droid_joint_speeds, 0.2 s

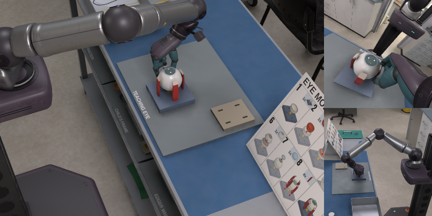R joints 29 71 55 69 -47 104 -149, 519 -61 71, -3 -17 -99, -100 3 2, 12, tips 15 28 125, 15 65 126, 6 45 63, -10 42 56, -22 42 51. Torso joints 734. Base. Camera 33 -1201 1295, 26 61 -75, 92 -39 -1

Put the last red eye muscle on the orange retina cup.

[0.00, 0.00, 0.00, 0.00, 0.00, 0.00, 0.00, 0.77, 0.000, -0.014, 0.000, 0.000, 0.017, -0.002, 0.000, -0.005, 0.019, -0.001, -0.005, 0.025, 0.002, -0.011, 0.018, 0.000, 0.000, 0.000, 0.00]
